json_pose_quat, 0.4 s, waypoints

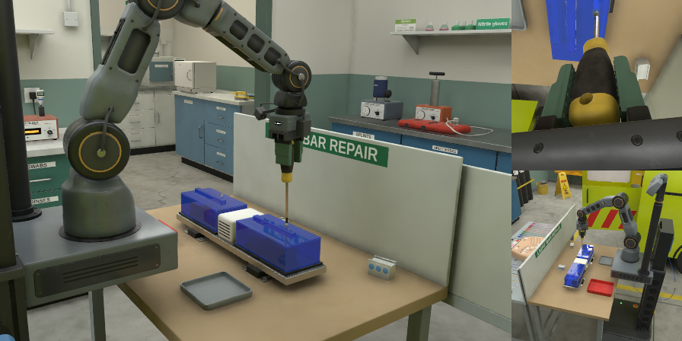R 483 -73 271, 1 1 -100, 95 30 1, 33. Base. Camera -241 -951 513, 57 79 -23, 81 -58 2
{"arm": {"position": [0.483, -0.073, 0.271], "rotation": [0.002, 0.593, 0.805, 0.005], "gripper": 0.033}, "base": [0.000, 0.000, 0.000]}

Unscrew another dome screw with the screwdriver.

{"arm": {"rotation": [0.000, 0.896, 0.444, 0.002], "gripper": 0.016}}
